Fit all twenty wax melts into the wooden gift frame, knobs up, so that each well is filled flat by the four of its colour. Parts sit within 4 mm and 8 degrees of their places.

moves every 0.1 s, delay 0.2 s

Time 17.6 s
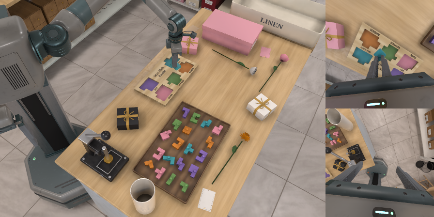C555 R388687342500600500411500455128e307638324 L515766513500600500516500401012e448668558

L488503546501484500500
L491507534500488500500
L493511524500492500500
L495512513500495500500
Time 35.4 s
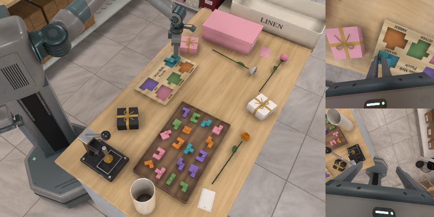C555 R388687342500600500411500455128e307638324 L520777536501600499490499401012e446671560

hold
hold
hold
L500502501
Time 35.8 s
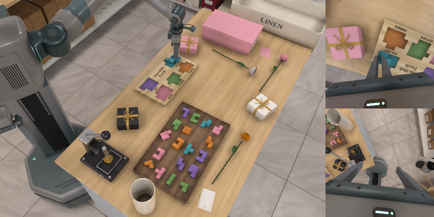C555 R388687342500600500411500455128e307638324 L520777536502600498490498401012e446672560

L501500501
L501499502
L501500502
L500503501
L499505501
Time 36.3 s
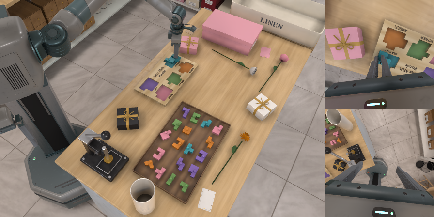C555 R388687342500600500411500455128e307638324 L520777536501600499490499401012e447672560

L499506501
L499507501
hold
hold
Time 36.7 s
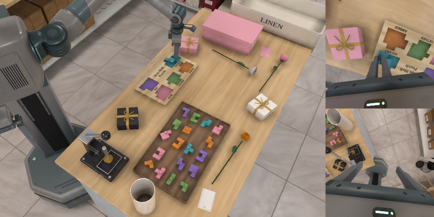C555 R388687342500600500411500455128e307638324 L520777536502600498490498401012e447672560

hold
L499504501
L499502501
L499499501
L499497501
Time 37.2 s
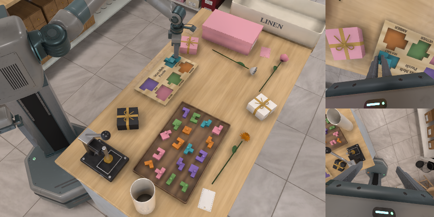C555 R388687342500600500411500455128e307638324 L520777536502600498490498401012e447672560

hold
L499497501
hold
hold
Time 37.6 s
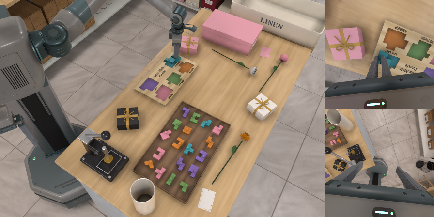C555 R388687342500600500411500455128e307638324 L521777536501600499490499401012e447671559

hold
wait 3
L498498500501500501500
L497498501502501503500
L496499501502502504500
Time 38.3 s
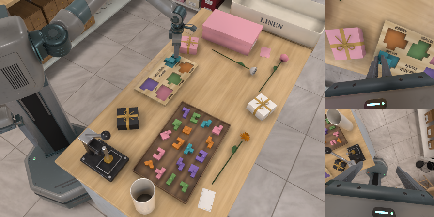C555 R388687342500600500411500455128e307638324 L521777536501600499490499401012e447671560

L497501501
L498504500
L498506500
L498506500
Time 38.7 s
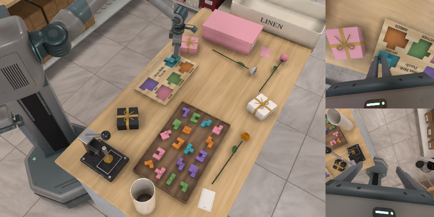C555 R388687342500600500411500455128e307638324 L520777537497600501488501401012e449671558

L499506500
hold
hold
hold
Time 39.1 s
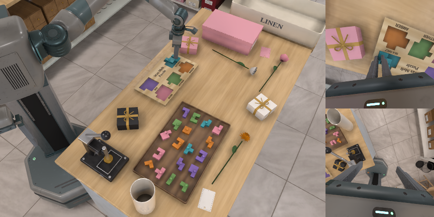C555 R388687342500600500411500455128e307638324 L520779537497600501488501401012e449672558

L499500501500500500510
L499500501500500500508
hold
hold
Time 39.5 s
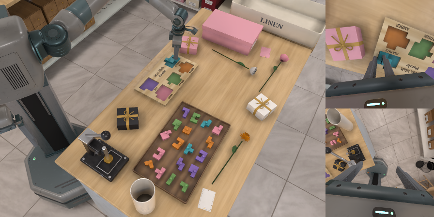C555 R388687342500600500411500455128e307638324 L520779537497600501488501401020e449672558

L499498501500500499500
L499491501499499498500
L495485498499499497500
L486484493499500497500
L478487487500500498504
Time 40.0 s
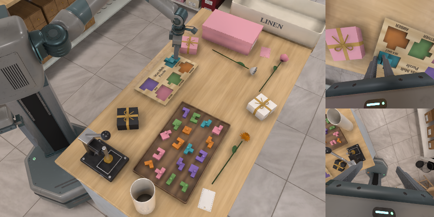C555 R389687342500600500411500455128e307638324 L520777537498600500489500401020e448671559

L475492485
L477497486500500500500
L483499490
L488500493
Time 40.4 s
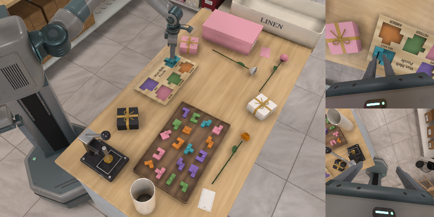C555 R388687342500600500411500455128e307638324 L513774532500600501489501401024e443667561

hold
hold
hold
hold
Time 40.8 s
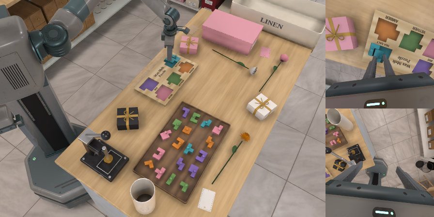C555 R388687342500600500411500455128e307638324 L511775530500600500489500401024e442666561

hold
L499502500
L498505500500500500496
L498509500
L498510500
L499509500
